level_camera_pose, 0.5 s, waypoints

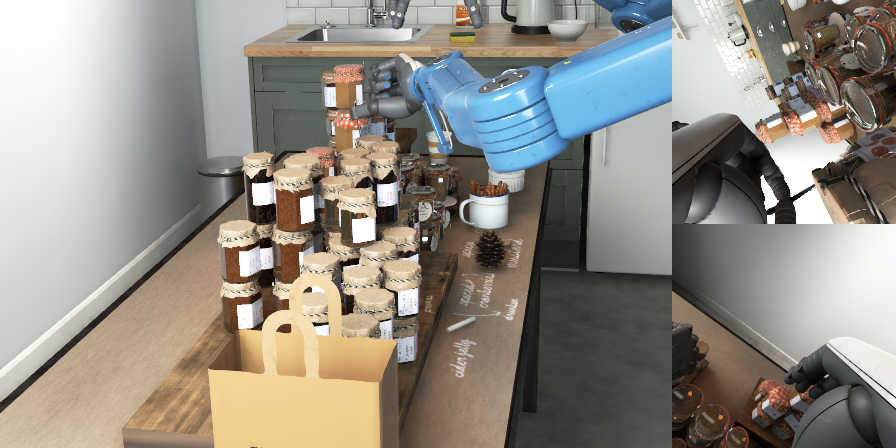R 196 264 2093, 0 100 0, -97 0 23, 136, tips 21 -15 175, 30 148 177, 6 149 178, -18 150 173, -40 147 146. L 20 412 1922, -88 29 37, -39 -1 -92, 0, tips 25 -54 154, 27 -75 157, 10 -62 94, -14 -59 84, -30 -57 76. Camera 728, -1 31 95, 100 4 0
R549566773500600500403500523136t500500500i500500500m500500500r500500500l500500500 L505603731412529537461499408000t500500500i500500500m500500500r500500500l500500500

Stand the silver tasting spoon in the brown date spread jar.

L504611734414538533460488409000t500496499i501504497r499499500l501500500
